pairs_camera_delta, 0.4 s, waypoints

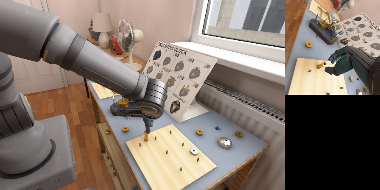R 22 112 519, -1 87 50, 16 -49 86, 21, tips 13 23 104, 20 56 105, 6 56 105. Base. Camera 428, 1 -87 -50

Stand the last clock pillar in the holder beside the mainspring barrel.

position x=-3 y=+5 z=+4 rotation rx=+0.0 ry=+0.0 rz=+0.0 grip=+4 thumb thumb_x=+0 thumb_y=-3 thumb_z=+0 index index_x=+0 index_y=+3 index_z=+0 middle middle_x=+0 middle_y=+3 middle_z=+0
